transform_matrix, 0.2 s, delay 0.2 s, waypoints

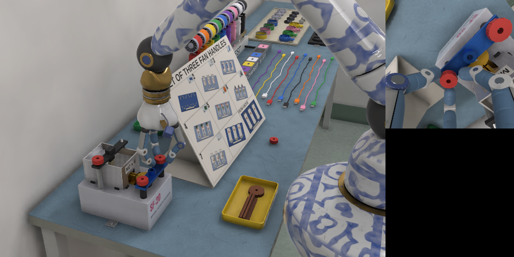R 539 -11 132, 0 -1 -100, 98 19 0, 29, tips 0 -23 146, 19 12 146, -19 11 146. Base. Camera 122 797 714, 33 -81 -49, -92 -38 0
matrix: -0.190 0.982 0.002 0.539 0.982 0.190 -0.010 -0.011 -0.010 0.000 -1.000 0.132; gripper: 0.029; thumb: 0.000 -0.023 0.146; index: 0.019 0.012 0.146; middle: -0.019 0.011 0.146
base: 0.000 0.000 0.000

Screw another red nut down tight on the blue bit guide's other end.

matrix: -0.895 0.447 -0.002 0.538 0.447 0.895 -0.002 -0.011 0.001 -0.003 -1.000 0.133; thumb: 0.000 -0.022 0.146; index: 0.019 0.011 0.146
